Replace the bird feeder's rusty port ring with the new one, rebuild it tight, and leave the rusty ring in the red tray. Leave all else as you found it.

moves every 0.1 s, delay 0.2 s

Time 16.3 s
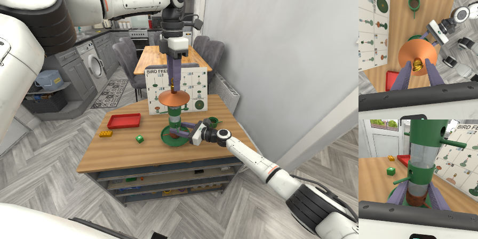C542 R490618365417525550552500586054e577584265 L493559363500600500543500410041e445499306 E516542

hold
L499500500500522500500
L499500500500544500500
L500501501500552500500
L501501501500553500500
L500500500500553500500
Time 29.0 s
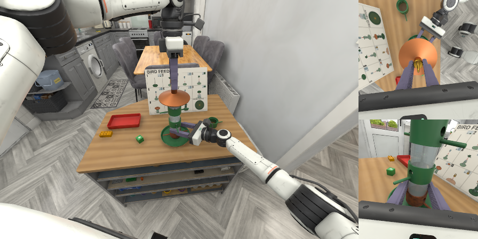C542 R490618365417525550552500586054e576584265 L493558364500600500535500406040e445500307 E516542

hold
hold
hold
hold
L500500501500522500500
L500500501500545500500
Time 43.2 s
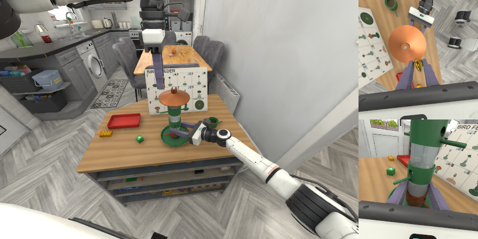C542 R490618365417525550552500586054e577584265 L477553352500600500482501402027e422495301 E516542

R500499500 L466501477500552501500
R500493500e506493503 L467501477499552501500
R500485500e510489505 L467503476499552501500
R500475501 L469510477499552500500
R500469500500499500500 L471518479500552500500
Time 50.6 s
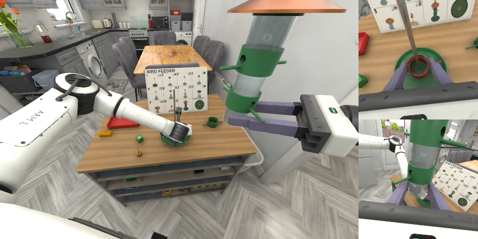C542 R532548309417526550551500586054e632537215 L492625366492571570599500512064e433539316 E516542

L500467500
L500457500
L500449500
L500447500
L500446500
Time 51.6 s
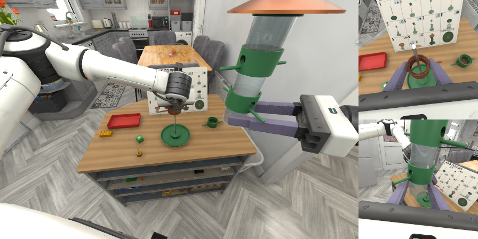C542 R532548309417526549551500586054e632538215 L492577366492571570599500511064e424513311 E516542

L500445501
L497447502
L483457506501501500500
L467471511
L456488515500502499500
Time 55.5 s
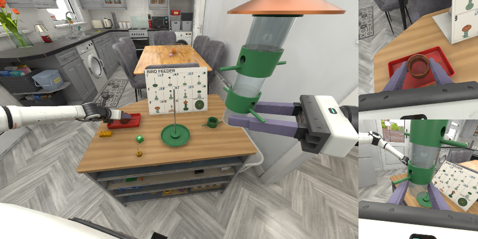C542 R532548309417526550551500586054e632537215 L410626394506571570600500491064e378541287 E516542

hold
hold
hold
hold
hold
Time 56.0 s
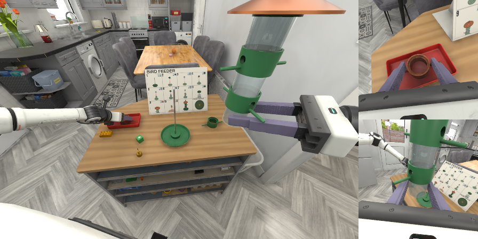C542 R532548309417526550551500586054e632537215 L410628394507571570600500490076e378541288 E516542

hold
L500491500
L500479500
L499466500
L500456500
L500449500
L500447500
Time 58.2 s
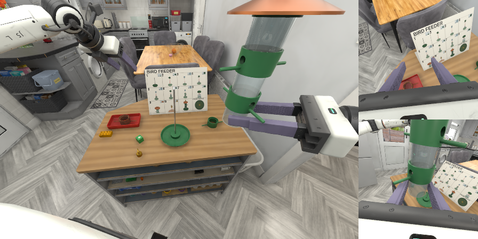C542 R532548309417526550551500586054e632537215 L443549392516571569597500477076e384516290 E516542

L555500497501507500500
L555500497500507499500
L555500497500507499500e528489516
L554500497500507500500
L555499497501507500500
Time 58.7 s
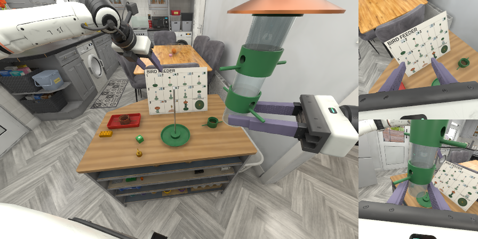C542 R532548309417526550551500586054e632537215 L473549391525571566594500465076e398511300 E516542

L555499496500507499500
L554500496500507500500
L555499497500507500500
L555500497501506500500
L555499497501506499500e540497507
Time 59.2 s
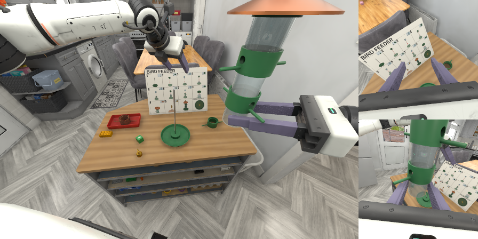C542 R532548309417526550551500586054e632537215 L503549389533571562588500453076e418509308 E516542

L555500496500507499500
L554502496500507500500
L553506496501507500500
L550516496501506499500
L544526496501505499503
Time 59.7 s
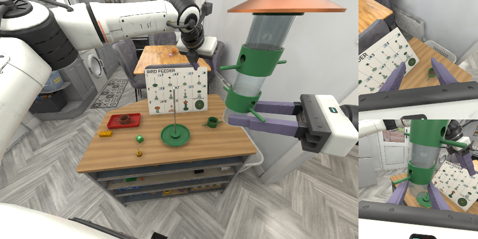C542 R532548309417526550551500586054e632537215 L533550387540571557582500442076e441509311 E516542

L533538496501504500500
L521546496500503500505
L510551496
L502553497
L498553497
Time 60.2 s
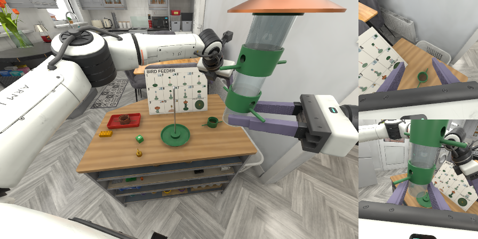C542 R532548309417526550551500586054e632537215 L549571385544571555578500437081e453520313 E516542

L497553497501501500504
L497553497
L497553496500500500500e503523502
L497552496e503522500
L497548497500500499503
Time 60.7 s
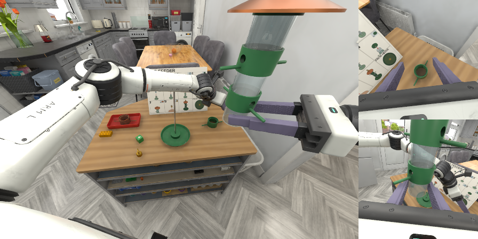C542 R532548309417526550551500586054e632537215 L548601384544571555577500437085e453533315 E516542

L498538498
L499525499
L500512499
hold
hold
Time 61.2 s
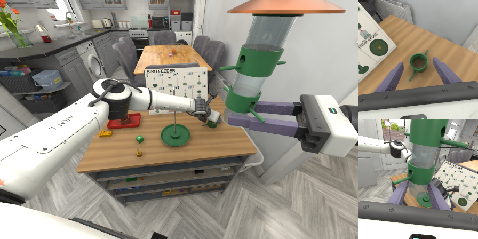C542 R532548309417526550551500586054e632537215 L547619383545570555577500437088e455543315 E516542

hold
L502505503500500501497
L505511507
L508517510
L509519511
L508517510
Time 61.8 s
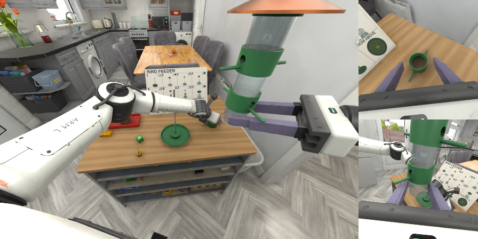C542 R532548309417526550551500586054e632537215 L549622385545571555577500437088e459547313 E516542

L506513508501500499491
L504507505
L501502502500499500500
hold
L500499500500500500477
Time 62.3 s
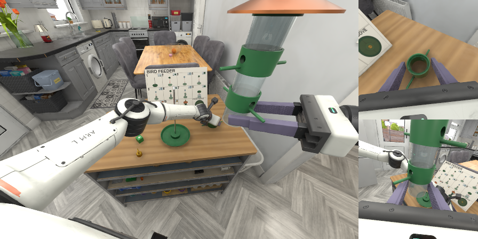C542 R532548309417526550551500586054e632537215 L552629389545570555577500437076e466553310 E516542

L499500500
hold
hold
hold
hold
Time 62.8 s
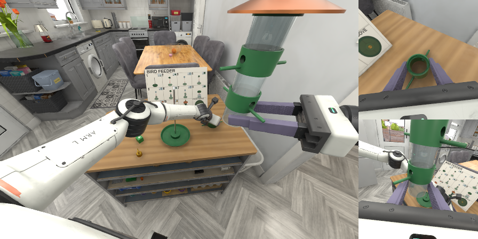C542 R532548309417526550551500586054e632537215 L552629389545571555578500437063e466553310 E516542

L500490500
L500479500
L500465500
L500455499
L500448500
L501446500
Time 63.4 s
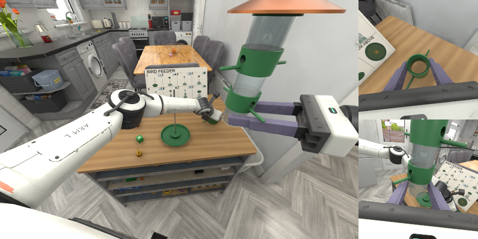C542 R532548309417526550551500586054e632537215 L552616389545571555578500437063e462544313 E516542

L501446500
L500446500
L500446500
L500446500
L500446500
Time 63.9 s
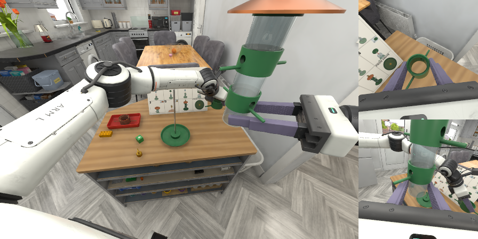C542 R532548309417526550551500586054e632537215 L552586389545571555578500437063e458529314 E516542

L499446500
L495447498
L488449495
L476457490500501500500
L466466486
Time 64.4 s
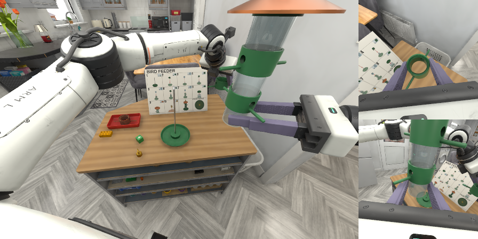C542 R532548309417526549551500586054e632537215 L549558388545571555578500437063e455516312 E516542

L457478483500501500500e449481498
L453488481500502500500e444487496
L451494480e445494494
L450497480499501500500e446497490
L450498480499501500500
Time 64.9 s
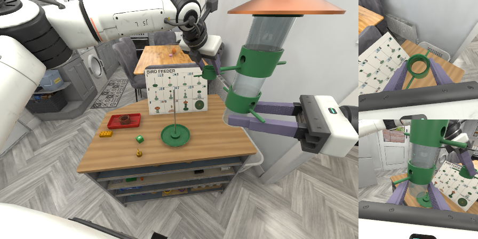C542 R532548309417526549551500586054e632538215 L527546379546570554576500435063e428507310 E516542

L450500480
L450502480499501501500
L452506481
L463521485
L476538491
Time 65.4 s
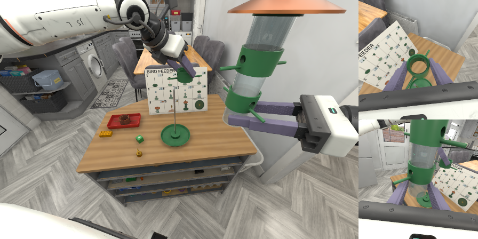C542 R532548309417526549551500586054e632537215 L500546368547570553575500434063e401510301 E516542

L488550496e486518497
L496553499e493517501
L500554499e498518504
L500554499e500519505
L500553499
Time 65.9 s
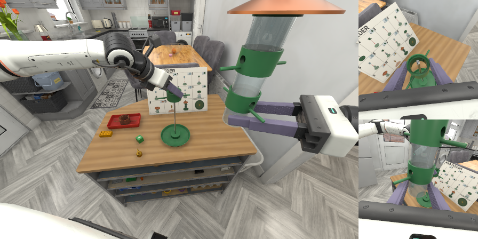C542 R532548309417526550551500586054e632537215 L494572366547571553575500434063e393520300 E516542

L500552499
L500553499
L499552500
L499550500
L499547500
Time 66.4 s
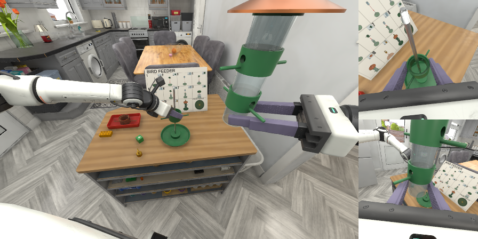C542 R532548309417526550551500586054e632537215 L494601365547571553575500434063e395532303 E516542

L500537499e506517504
L500525499
L499512499
hold
L500499500
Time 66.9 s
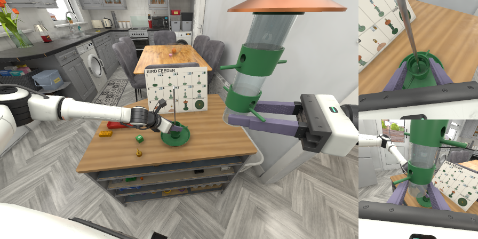C542 R532547309417526550551500586054e632537215 L494618365547571553575500434063e397541305 E516542

hold
L500500500
L500505499
L500510499
L501511500
L500510500
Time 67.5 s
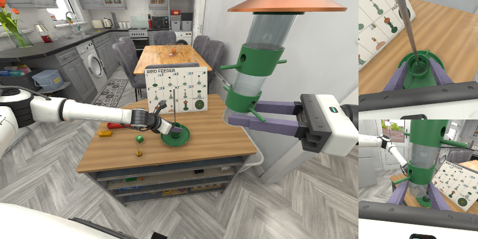C542 R532547309417526550551500586054e632537215 L494621365547571553575500434063e398542305 E516542

L500509500
L500507500500500500513
L500504499
hold
hold
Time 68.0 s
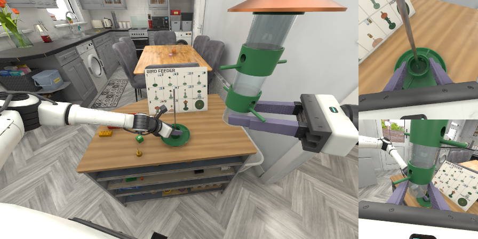C542 R532547309417526550551500586054e632537215 L494625365547571553575500434063e399545305 E516542

hold
hold
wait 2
R495499506 L496494496
R490499513 L492487491500500500507
R484499522e494493528 L486478485
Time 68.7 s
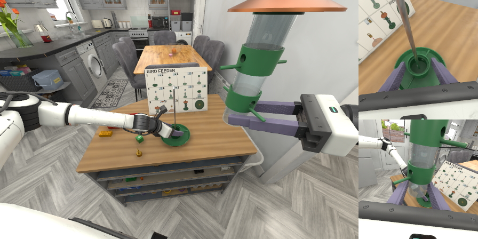C542 R531547310417526550551500586054e632537217 L493624365547571553575500434076e398545305 E516542

R480499528 L480474480499500501504
R478499531 L474480478495500505500
R477500532 L470491476490500509500
R477499534 L469499478487500510496
R477498533 L470504480486498511492
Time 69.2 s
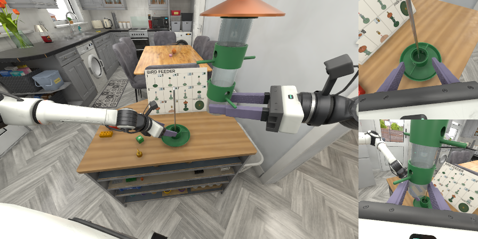C542 R520549325417526549551501586054e627535236 L481615354541577548575501434080e387536297 E516542

R477498533 L470505481486491511500
R477498534e478493533 L469505481485481511496
R477499534e476495532 L468505482484469509500e509491507
R477498534e475501532 L468504481483460507496e511490508
R477498533 L468503481483455505500e507495506
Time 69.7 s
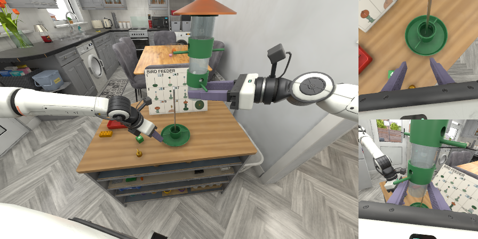C542 R507548344417526549551501586054e615533256 L465616344516594532590499457068e387530296 E516542

R477500533 L470504480483454502496e503498502
R477501533 L473504480483455499500
R479506531 L477503482485456497496
R486522521 L485508488490456496500
R494539510 L492513494495457498500
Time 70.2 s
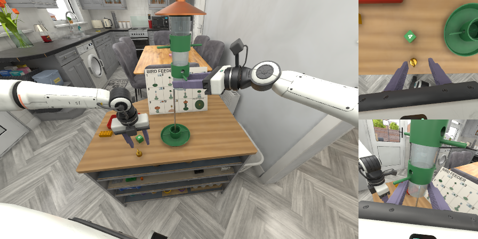C542 R494550361417526549551501586054e599537271 L449618333499600505592499540056e386530296 E516542

R499547503e496531500 L497510497498465499500
R501548501 L500503500500475500500
R500549499 L500500500500486500500
R500549499
R500548500
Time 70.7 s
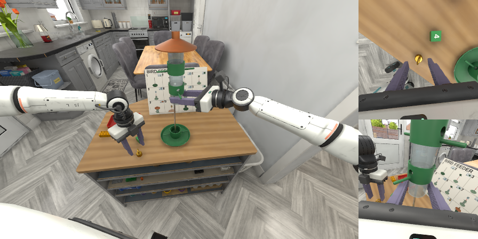C542 R493575364417526549551500586054e595555271 L447622332500600500556500583056e385532295 E516542

R500548500e488533493
R500544499
R500537499500501500500
R500528499
R499519500
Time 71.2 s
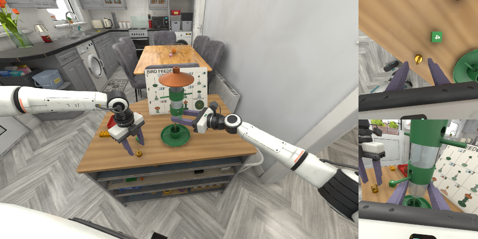C542 R493601364417526550552500586054e588573267 L447622332500600500555500583056e385532295 E516542

R500512500
R500508499
R500505499
hold
hold
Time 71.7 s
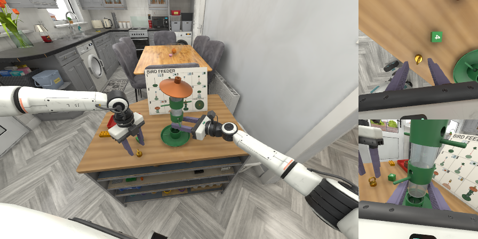C542 R493608364417526550552500586054e585578266 L447622332500600500555500583056e385532295 E516542

hold
R501495500
R500491500
R500489500
R498489500
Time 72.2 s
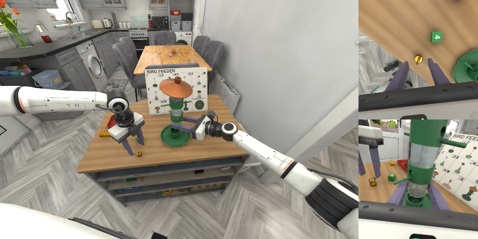C542 R493606364417526550552500585054e586577266 L447622332500600500556500583056e385532295 E516542

R496492502
R493496503
R494501503
R497504502
R498506500
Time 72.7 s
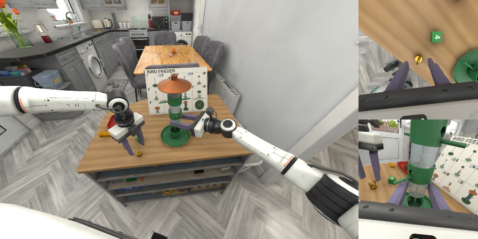C542 R491604365417526550552500586054e584576268 L447622332500600500555500583056e385532295 E516542

R499507500
R500505500
hold
hold
hold
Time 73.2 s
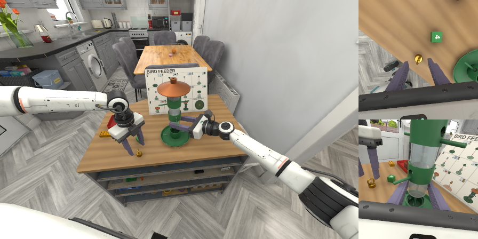C542 R490607365417526550552500586054e582578267 L447622332500600500556500583056e385532295 E516542

hold
R500498500
R500497500
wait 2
R500499500
hold
R500500500 L500501500500500500496
R500505500 L500507500
R500512500e495504500 L500515501500500500493
